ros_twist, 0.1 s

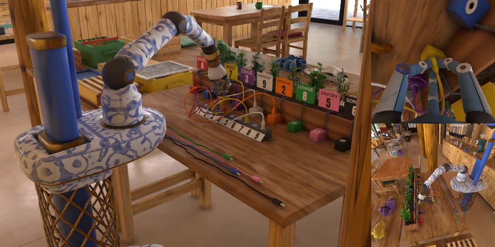R 698 228 878, 29 -2 -96, 96 3 29, 11, tips 0 -12 145, 14 9 146, -10 5 146. Base. Camera -519 -1250 1505, 52 77 -38, 82 -57 -4

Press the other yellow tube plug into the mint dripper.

twist: {linear: {x: 0.000, y: 0.000, z: 0.000}, angular: {x: 0.00, y: 0.00, z: 0.00}}
gripper: {position: 0.012}
thumb: {thumb_x: 0.000, thumb_y: -0.010, thumb_z: 0.002}
index: {index_x: 0.014, index_y: 0.012, index_z: 0.002}
middle: {middle_x: -0.018, middle_y: 0.011, middle_z: 0.000}
cmd_vel: {linear: {x: 0.000, y: 0.000}, angular: {z: 0.00}}
